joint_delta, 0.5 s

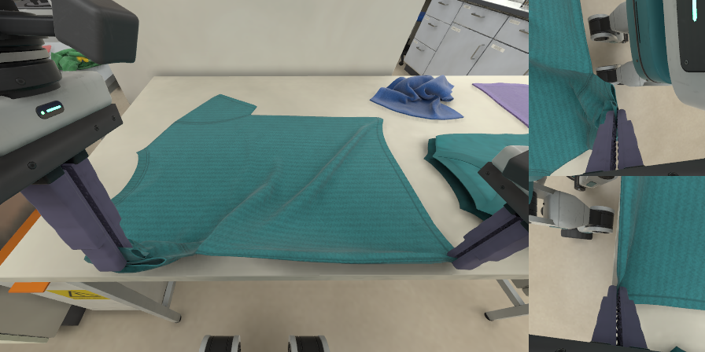R joints 132 82 -113 139 -69 99 -29, 261 -302 862, -6 1 -100, 100 -5 -6, 3. L joints 147 44 -113 127 -34 88 -18, 230 160 961, -24 -1 -97, -97 -2 24, 4. Torso joints 213. Base. Head 0 49. Camera 148 0 1179, 66 0 -75, 0 -100 0

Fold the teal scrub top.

R496587512490480573407498 L500499500500500500500502 B500500500
